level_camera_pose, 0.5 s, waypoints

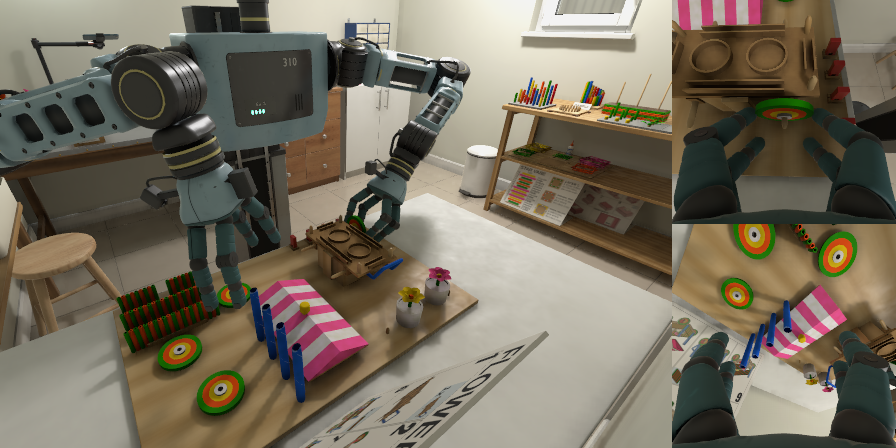R -119 270 357, 25 97 -4, 16 -1 99, 112, tips 19 -66 131, 19 66 131, -19 66 131, -19 -66 131. L 60 383 630, -51 76 -41, -59 4 81, 57, tips 18 37 131, 19 -36 131, -19 -30 130, -19 30 130. Base. Camera 429, 0 51 86, 100 0 0
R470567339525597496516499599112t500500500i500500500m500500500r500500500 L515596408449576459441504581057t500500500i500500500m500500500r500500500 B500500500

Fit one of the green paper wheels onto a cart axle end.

L515596408449576459441504581067t500505500i500495500m500490500r500510500
